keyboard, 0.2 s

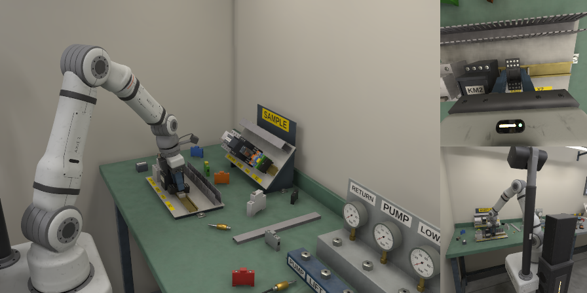R -147 667 1336, 16 98 8, 43 0 -90, 29. Base. Camera 1595, 0 37 93, 100 1 0

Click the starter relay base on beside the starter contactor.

> a3 f1 s1 i1 l2 x12
